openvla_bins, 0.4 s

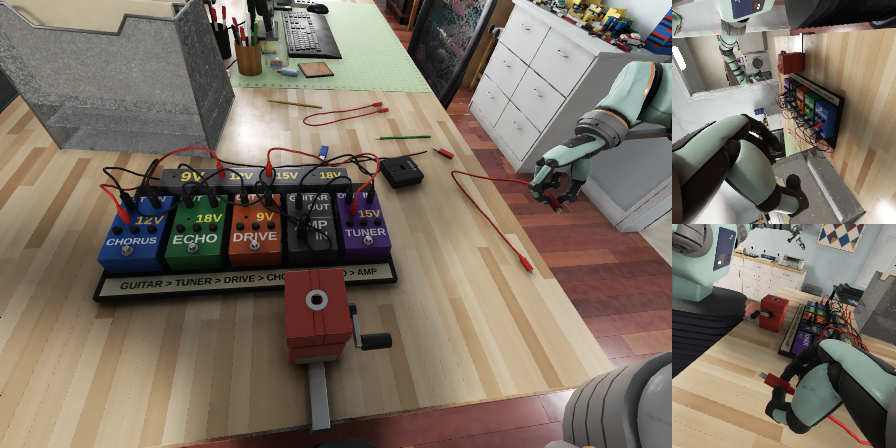R 341 -30 484, -8 94 32, -100 -5 -8, 1, tips 15 29 90, 16 49 91, 5 38 53. L -560 8 159, -15 -19 97, -99 3 -14, 20, tips 13 -17 91, 14 -62 92, 5 -37 62. Base. Head -24 38. Camera 481, 10 -63 -77

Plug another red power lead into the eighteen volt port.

116 118 123 140 120 128 0 128 128 128 128 128 128 128 128 128 128 128 128 128 128 128 62 128 128 128 128 128 128 128 128 128 128 128 128 128 128
